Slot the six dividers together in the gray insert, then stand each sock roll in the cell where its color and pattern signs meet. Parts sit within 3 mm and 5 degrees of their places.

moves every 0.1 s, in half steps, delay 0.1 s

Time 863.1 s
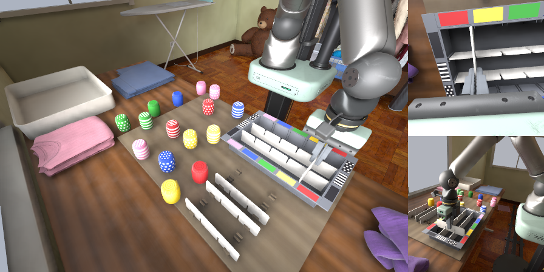C543 R573599323500600500432500574002e568481391

R500536500
R500530500
R500526500
hold
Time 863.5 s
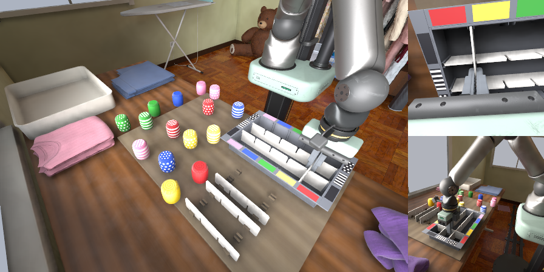C543 R573605323500600500432500574002e567484388

R500506500
hold
hold
R500506500500500500520
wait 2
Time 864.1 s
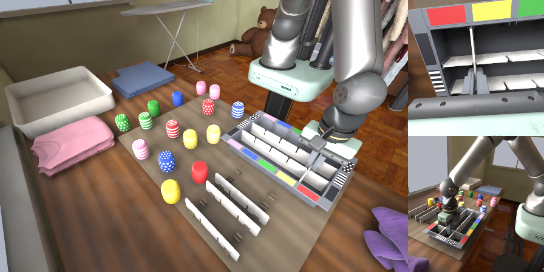C543 R573606323500600500432500574019e567484388

hold
R500484500
R500462500
R487444494500510500500
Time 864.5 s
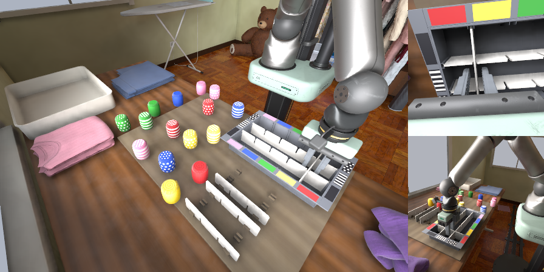C543 R573604323500600500432500574022e567483388

R466436485500530500500
R448448477500548500500
R435476471500558500500
R428496468500564500500
